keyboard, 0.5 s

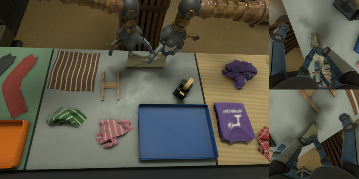R 25 671 493, 8 100 -1, -4 1 100, 0, tips 0 -8 180, 115 0 177, 1 9 180, -116 0 177. L 217 661 499, -7 100 -1, 60 3 -80, 0, tips 0 9 180, 116 0 177, 0 -8 180, -115 0 177. Base. Camera 800, 6 93 37, 100 -7 0

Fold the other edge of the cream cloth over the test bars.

R> f24 w47 L> f26 w53 i1
